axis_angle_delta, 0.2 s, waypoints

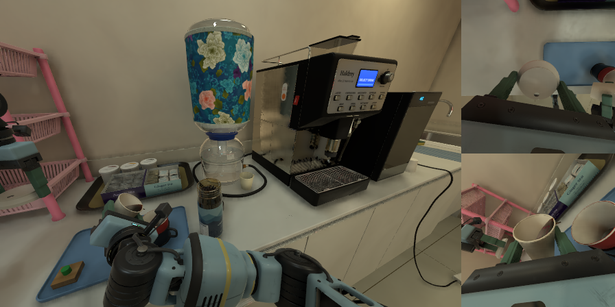R 592 148 146, 93 36 -8, 18 -64 -75, 58. L 646 359 208, 0 0 -100, -17 -99 0, 81. Base. Head -17 22. Camera 208 -27 434, 89 -27 -38, -30 -96 0

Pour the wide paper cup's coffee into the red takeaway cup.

right position: 0.0 -0.2 0.2; rotation: 0.97 0.25 0.00 7.6; gripper: 5.7
left position: 0.0 0.0 0.0; gripper: 7.9
base: 0.0 0.0 0.0
